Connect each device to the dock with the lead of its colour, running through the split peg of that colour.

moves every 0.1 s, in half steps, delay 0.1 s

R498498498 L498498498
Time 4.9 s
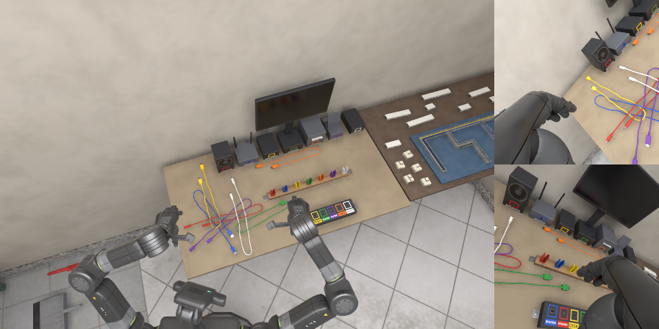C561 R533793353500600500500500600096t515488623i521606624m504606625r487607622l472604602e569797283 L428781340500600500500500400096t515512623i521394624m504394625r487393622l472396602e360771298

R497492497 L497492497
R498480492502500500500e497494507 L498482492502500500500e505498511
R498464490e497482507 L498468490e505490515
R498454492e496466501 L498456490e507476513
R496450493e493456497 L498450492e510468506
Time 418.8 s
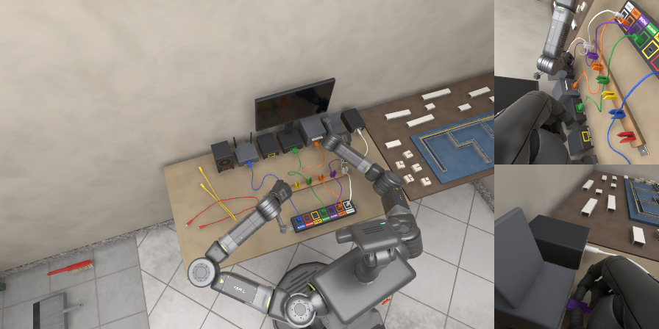C561 R606857483491589545597497525001t516535606i518558609m506544566r490542558l479540552e640819398 L520807384472585545415500448024t515480624i516426625m506456574r490460566l479461559e455779301

R505472485t501492502i499508500m500500503r500499503l500499506
R511446477502498500500t500494500m500500502r500500502
R519422467507490503500t500498499i500501500m500500504e561480497
R530410459512480508500t500500499m500500504r500500502e589474487
R538412459517468513500t500501500r500500502e614472471
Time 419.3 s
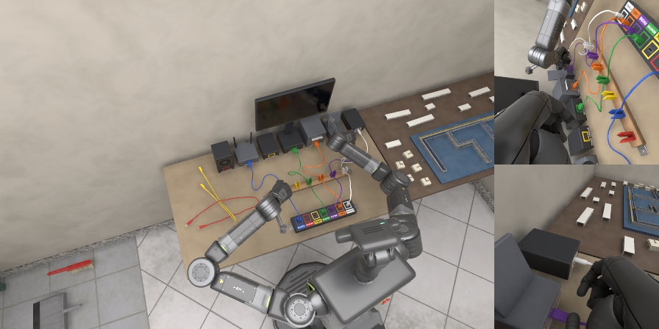C561 R609845477488587547595497530012t518527606i518566608m506544573r490540564l478539559e647817397 L520807384472585545415500448030t515484624i515423625m506456574r490460566l479461559e455779301

R541420462521458514500r500500502e627464456 L499498496500500502500
R532432460521454512500 L493500495
R522434458521450512500 L486498493502500502500
R505442456518450508500 L477498491
R490446453517448504500 L468498486504500501500
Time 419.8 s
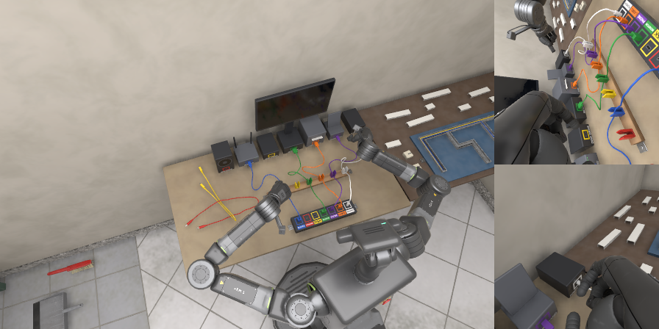C561 R616825467459575552577498564011t518528607i518566608m506544574r490540566l479539559e679806385 L519807383471584545415499448030t515484624i515423625m506456574r490460566l479461559e454779299

R474456448515446503500 L460498484505498503500
R461466445510448500500 L455498481507498505500
R445474445507448496500 L448498479507500505500
R430482444507446492500 L440498476507500505500
R422488441506446489500 L433498476508498507500
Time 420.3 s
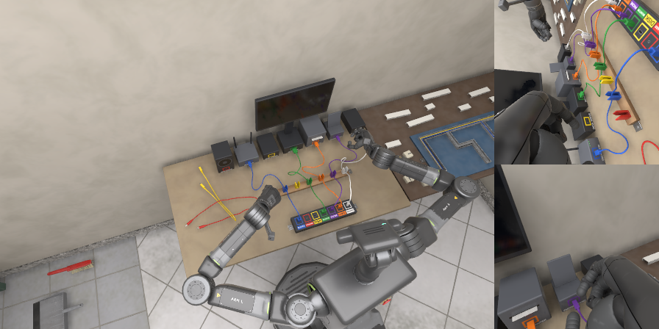C561 R605816453438571534538489592011t518528607i518566608m506544574r490540566l479539559e694789375 L507806379468581550415499447030t515484624i515423625m506456574r490460566l479461559e451780288

R416490443505448487500 L431498476510498506500
R414492443505448487500 L431500476509498504500
R411492442505448487500e466536532 L431500474507500505500
R411492442505448487500 L431498474508500507500
R411492442505448487500 L433498474510498506500e506494435
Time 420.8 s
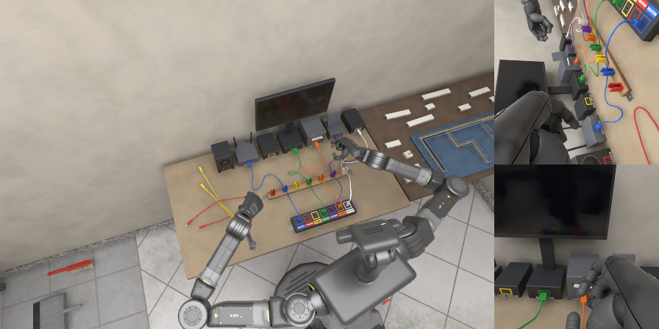C561 R582814437438578507489483598011t518528607i518566608m506544574r490540566l479539559e689795380 L488806373464575555416499446030t515484624i515423625m506456574r490460566l479461559e449782269

R409494440505448487500 L431498474510498506500
R411494442506448489500 L433498476510498506500
R411494442505448487500 L433500476510498506500
R411492442505448487500 L431500476508498507500
R409492438505448487500 L431498474508498507500
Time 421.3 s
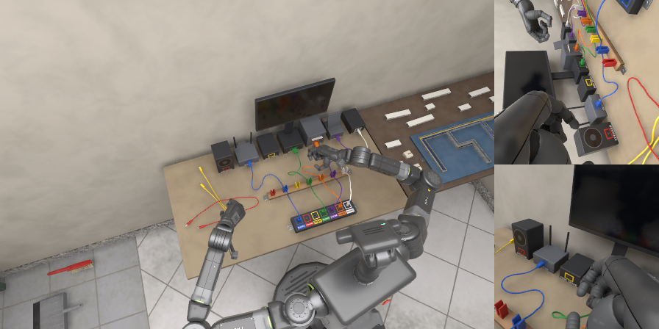C561 R559813420450585483443483581011t518528607i518566608m506544574r490540566l479539559e672804392 L470806367459568561417499445030t515484624i515423625m506456574r490460566l479461559e451782253

R409494438505448487500 L433498474509500504500
R409492438507448486500 L433498474509500504500
R411492440508448488500 L433498476510498506500
R411494440506450489500 L433498476510498506500
R411494440505450487500 L433498476508498507500
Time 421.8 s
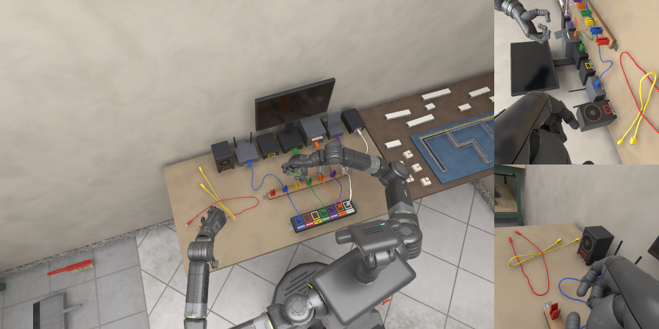C561 R535812404474591469411489543011t518528607i518566608m506544574r490540566l479539559e643806403 L451806361455561566417500444030t515484624i515423625m506456574r490460566l479461559e455781241

R413492439505450487500 L435498475508500507500
R420492444506454489500 L442498478508500507500
R434494451504462491500 L453496480507498505500
R453496465503472493500 L468496486505498505500
R478496482502486498500e464484496 L484496493503500503500
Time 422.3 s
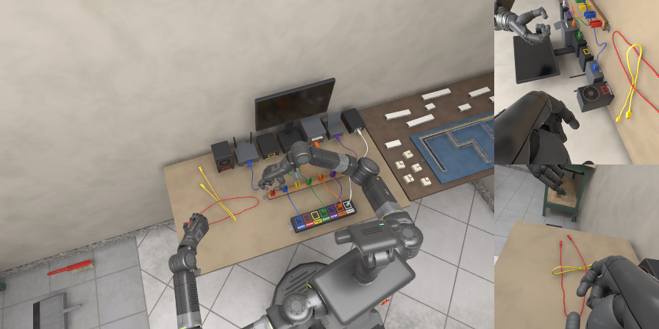C561 R514811389498594466400500504011t518528607i518566608m506544574r490540566l479539559e612800404 L435806355452554569418501443030t515484624i515423625m506456574r490460566l479461559e457780236

R497498495500496500500
hold
hold
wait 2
R502498500 L504498499
R502498502 L506498501
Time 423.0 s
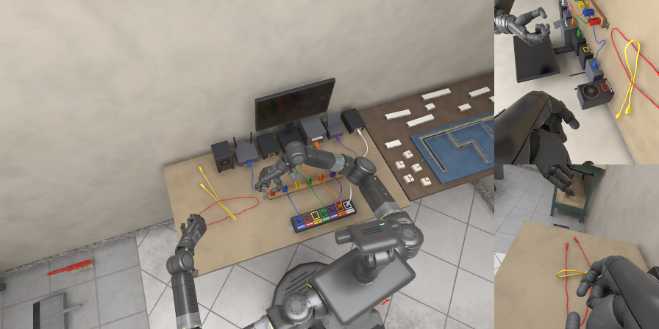C561 R512811388500594466400500500011t518528607i518566608m506544574r490540566l479539559e607798404 L434806355452553570418500443030t515484624i515423625m506456574r490460566l479461559e457780235

hold
hold
hold
B500501499
B500504497
B499509495
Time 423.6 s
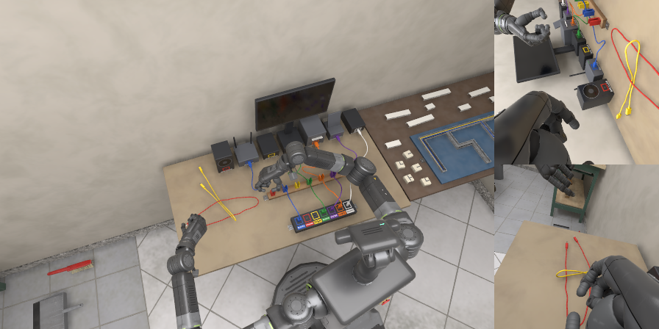C561 R512811388500594466400500500011t518528607i518566608m506544574r490540566l479539559e607798403 L434806355452553570418500443030t515484624i515423625m506456574r490460566l479461559e457780235

B499514492
B499519489
B499523486
B498527483
B498531480
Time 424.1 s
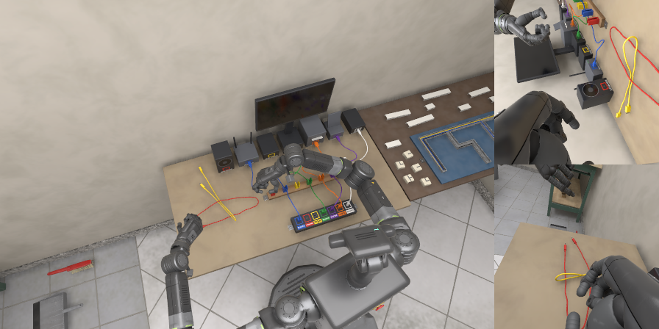C561 R509811386499594466400500503011t518528607i518566608m506544574r490540566l479539559e604798398 L430806356454553571416500446030t515484624i515423625m506456574r490460566l479461559e449780235

B498536478
B498540476
B497544473
B497546471
B498550469
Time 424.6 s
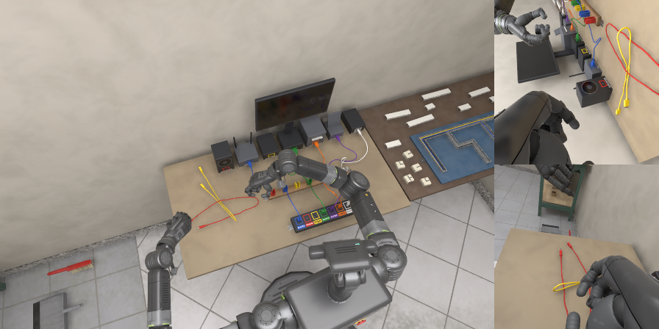C561 R500811382496594467401500512011t518528607i518566608m506544574r490540566l479539559e596798386 L419806358460553575412500453030t515484624i515423625m506456574r490460566l479461559e428780236

B498553468
B497556466
B497558464
B498560462
B498562462
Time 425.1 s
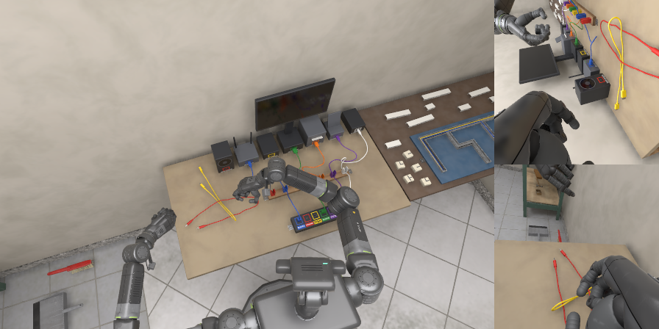C561 R487811377492594467403500524011t518528607i518566608m506544574r490540566l479539559e583798369 L404806363470553579406500465030t515484624i515423625m506456574r490460566l479461559e397780241

B497564461
L500498500 B497564461
B497566459
B497567458
B497566459
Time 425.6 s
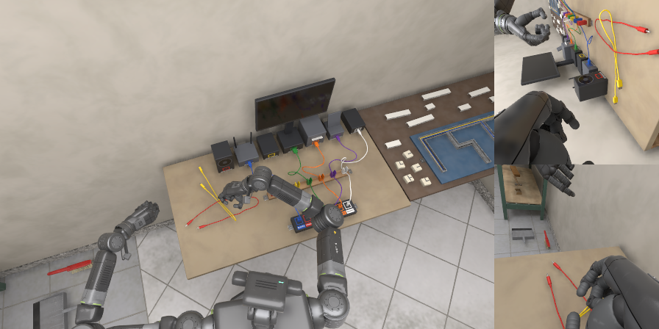C561 R472811373487594469407500538011t518528607i518566608m506544574r490540566l479539559e565798351 L387805372482553583402500479030t515484624i515423625m506456574r490460566l479461559e362781252

B498566460
B498566459
B498565460
B497564461
B497561463
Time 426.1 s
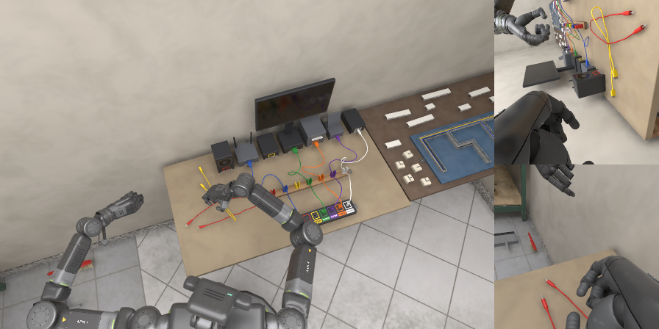C561 R454811371483594471414500551011t518528607i518566608m506544574r490540566l479539559e544798335 L370806383495553585400500494030t515484624i515423625m506456574r490460566l479461559e328781269

B497559463
B498558464
B498555466
B497553468
B497549469
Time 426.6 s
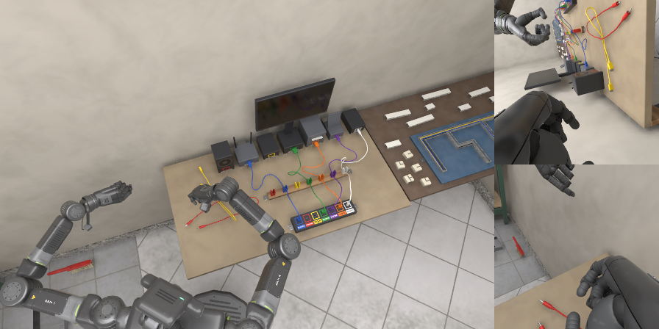C561 R439811372479594474422500563011t518528607i518566608m506544574r490540566l479539559e523798324 L357805395506553585400500507030t515484624i515423625m506456574r490460566l479461559e300781288

B498546472
B498542474
B498539476
B498535478
B498532481
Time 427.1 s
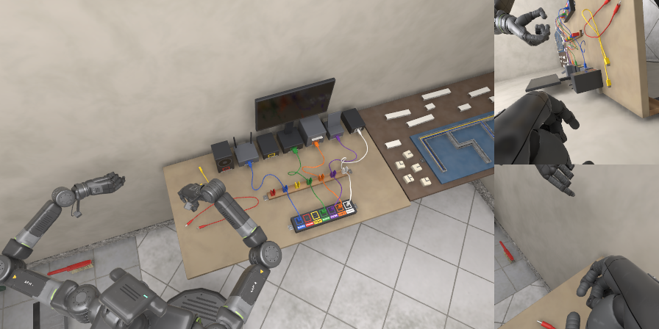C561 R427811374477594476429500570011t518528607i518566608m506544574r490540566l479539559e506798318 L349806406515553583402500518030t515484624i515423625m506456574r490460566l479461559e281781305

B498526484
B498522486
B499518489
B499513492
B500508495
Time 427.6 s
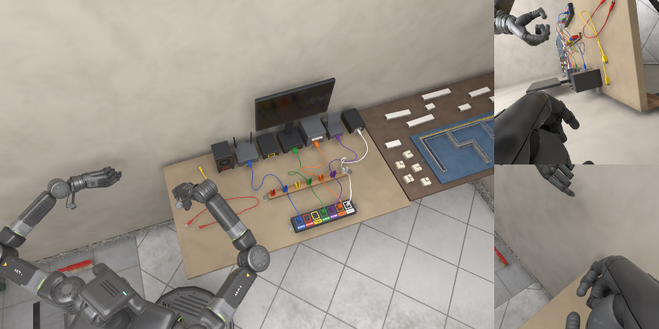C561 R421811376475594477433500574011t518528607i518566608m506544574r490540566l479539559e496798315 L344806412520553582403500524030t515484624i515423625m506456574r490460566l479461559e271781315

hold
hold
hold
hold
hold
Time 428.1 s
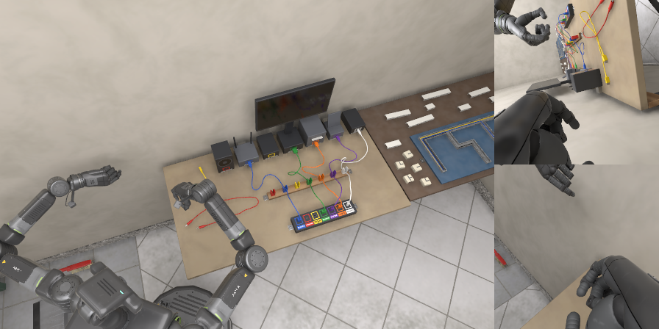C561 R421811376475594478434500575011t518528607i518566608m506544574r490540566l479539559e495798315 L344805413521553582403500524030t515484624i515423625m506456574r490460566l479461559e269781317

hold
hold
hold
R505526497
R510560498
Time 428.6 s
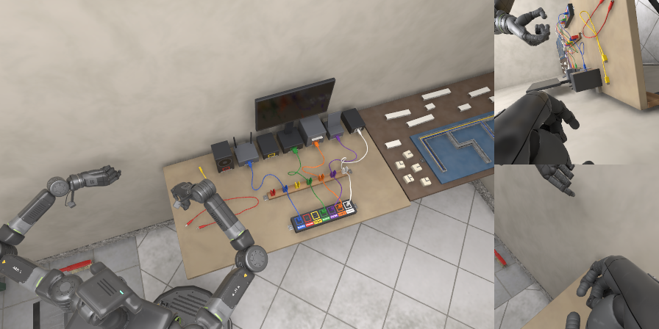C561 R420811376475594478434500575011t518528607i518566608m506544574r490540566l479539559e494798315 L343806413521553582403500524030t515484624i515423625m506456574r490460566l479461559e269780317

R512592497
R514612497500498500500
R516620499
R516616499
R514594497
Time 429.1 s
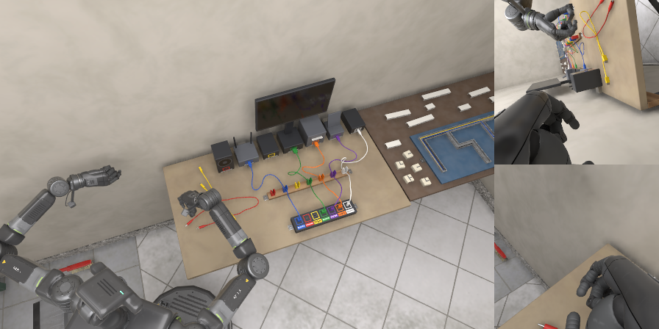C561 R423836376475594477433500574011t518528607i518566608m506544574r490540566l479539559e496812309 L344806413521553582403500524030t515484624i515423625m506456574r490460566l479461559e269781317

R510568498
R506536499
hold
hold
R502498498500498502500
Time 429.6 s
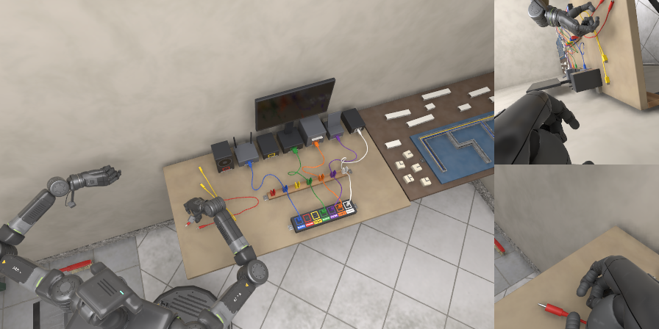C561 R425852376475594477433500574011t518528607i518566608m506544574r490540566l479539559e495819305 L344806413521553582403500524030t515484624i515423625m506456574r490460566l479461559e269780317

R502498498
R497504495500500500500e502498500
R492516490e502502498
R488532484
R486542481
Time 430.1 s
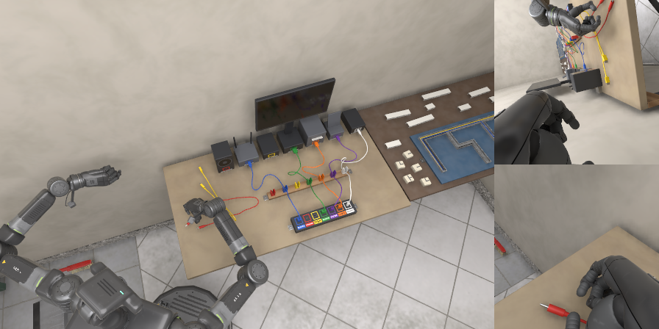C561 R424853375475594477433500574011t518528607i518566608m506544574r490540566l479539559e495819305 L344806413521553582403500524030t515484624i515423625m506456574r490460566l479461559e269780317

R488542482
R494536489
R499522496
hold
hold
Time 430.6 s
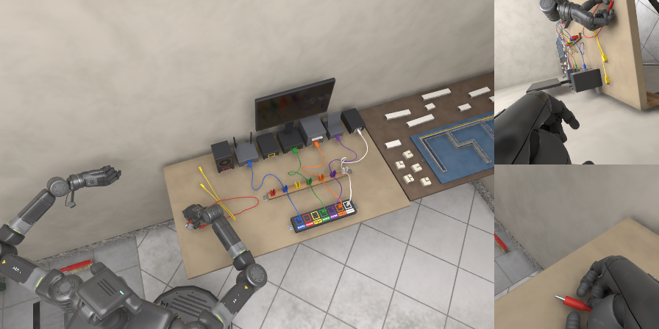C561 R422863372475594477433500574011t518528606i518566608m506544574r490540566l479539559e494824302 L344806413521553582403500524030t515484624i515423625m506456574r490460566l479461559e269781317

hold
hold
Rt499505500i500495500
R502500498
Rt500504500i501495500
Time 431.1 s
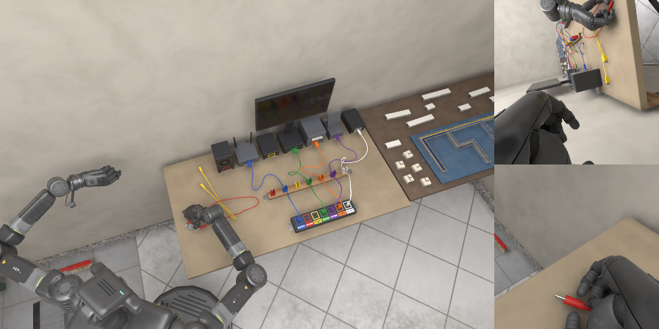C561 R422863373475594477433500574010t518529606i518565608m506544574r490540566l479539559e494824302 L344806413521553582403500524030t515484624i515423625m506456574r490460566l479461559e269781317

R500502498t500502500i501495500
Ri500495500
Rt500502500i500495500
Rt500503500i500495500
Rt500499500i500499500
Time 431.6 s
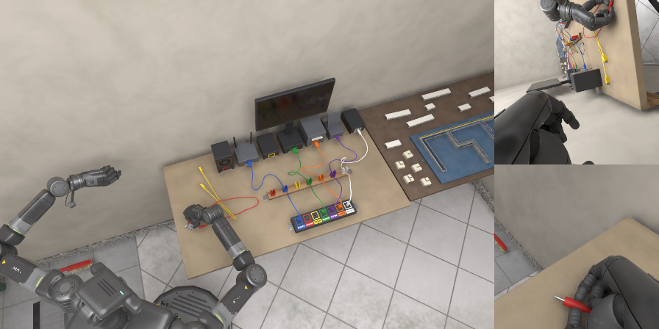C561 R421864373475594477433500574002t518533606i518557608m506544574r490540566l479539559e494824302 L344806413521553582403500524030t515484624i515423625m506456574r490460566l479461559e269781317

Rt500504498i501495497m500500499r500500499l500500499
Rt501510494i502490493m500500497r500500497l501500497
Rt502515492i503487491
Ri503488493m500500497r500500497l501501497
Rt501514493i503487493m500500497r500500497l501501497
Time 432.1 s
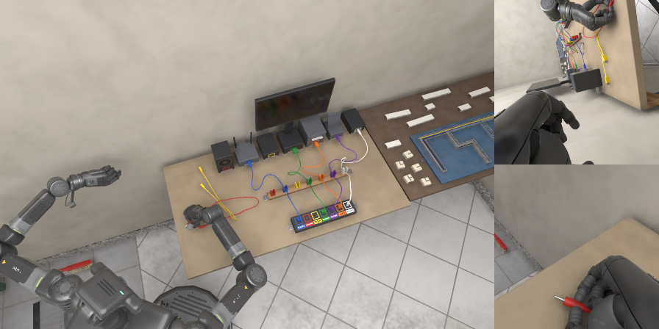C561 R421864372475594477433500574000t518535605i519555607m507544572r490540563l479539557e494824302 L344806413521553582403500524030t515484624i515423625m506456574r490460566l479461559e269781317

Rm500500497
Rm500500497r500500497l500500498
Ri503487492m500500497l500500498
Rm500500497r500501497l500500498
hold
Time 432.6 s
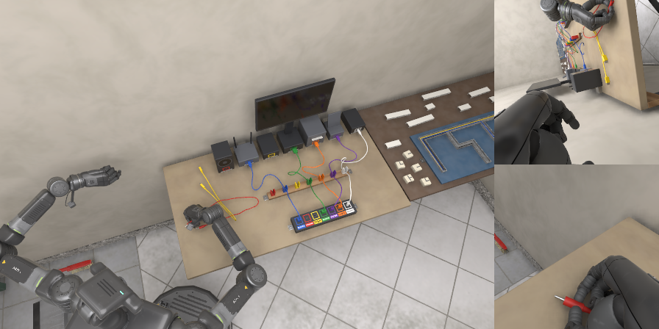C561 R421864373475594477433500574000t518535606i519555607m507544567r490540559l479540554e494824302 L344806413521553582403500524030t515484624i515423625m506456574r490460566l479461559e269781317

Rm500500497l500501499
Rr499501498l500501499
R502486498
R502460498m500501499r499501499l500501499
R506426501501502504500t501512494i502488493m500501499r500502499
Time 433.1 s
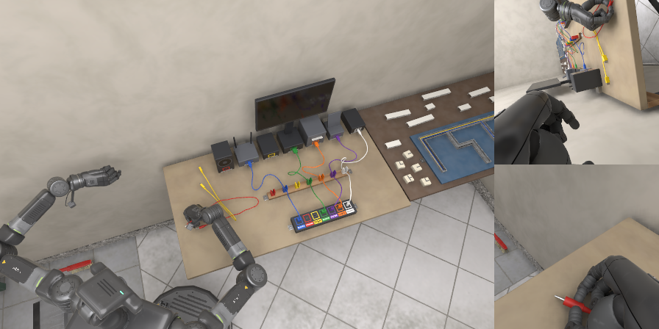C561 R421862372475594477433500574000t518535606i519555607m507544563r490542556l479541551e494824302 L344806413521553582403500524030t515484624i515423625m506456574r490460566l479461559e269781317

R515402501502508508500t501508496i502492496l500501499
R525392503503520516500t500506497i501494497 L503496497
R536396504505532523500 L507496496
R544406505508540529500i500493496e548490459
R548416506509544531500t501507497 L507498494
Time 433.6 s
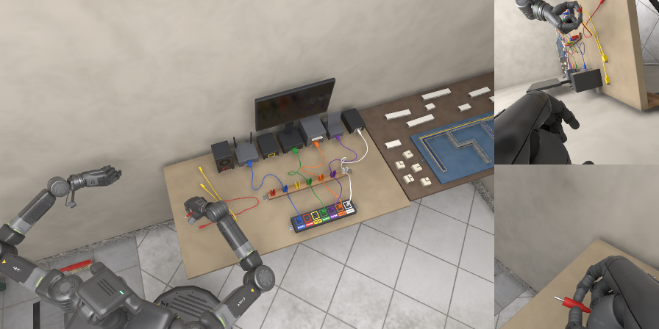C561 R427837374459590486448489585000t517535606i519555608m507545563r490543556l478542550e501818300 L344806413521553582403500524030t515484624i515423625m506456574r490460566l479461559e269781317

R546420506509544531500t501509496i501492495 L507498494
R544422507507544531500t501506497i501494497 L505498497
R544420507507544531500 L505498497
R544424505509544531500t501507496i501493496 L507498496
R544422505509544533500t501506497i501494496 L507498496
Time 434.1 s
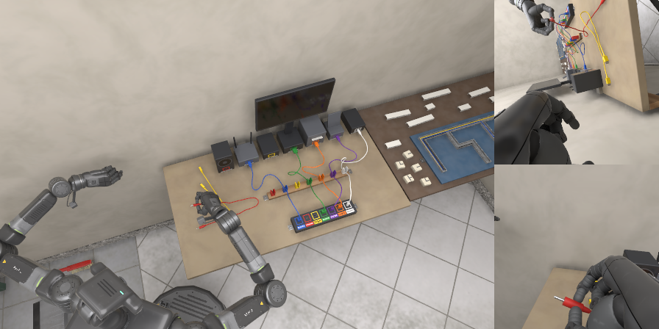C561 R438815377436575515491473596000t518535606i519555608m507545563r490543556l478542550e511818288 L345806412521553582403500524030t515484624i515423625m506456574r490460566l479461559e269781317

R544422505509544533500t501507497i501493496 L507496496
R543418507509544531500t501506497i501494496 L509496496
R540416506507544531500t501508496i501493495 L511496495
R540412506507544531500t501507497i501493496 L517496492500498500500
R540406506509544531500t501509496i502492495 L523496491
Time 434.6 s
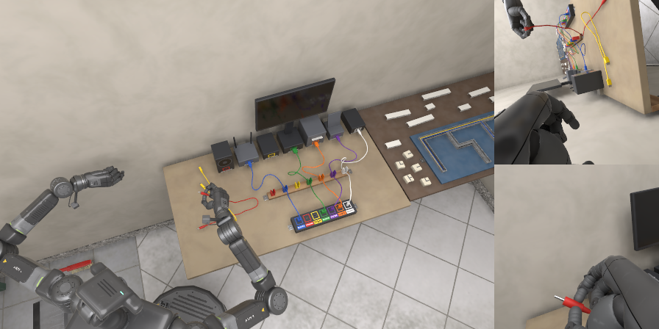C561 R449793380430553548537470588000t518535606i519555607m507545563r490543556l478542550e512821284 L348805412520553582403500524030t515484624i515423625m506456574r490460566l479461559e270781318

R541398507509544531500t501510495i502491494 L528496488500498500500
R539394508509544531500t501512494i502489493 L532496487500496500500
R538388506509544531500t501513493i502488492e468468568 L539496483
R534386507508542529500t502514492i502486491e469450572 L545496482500496500500
R532386507506538525500e469436572 L549498479500496500500
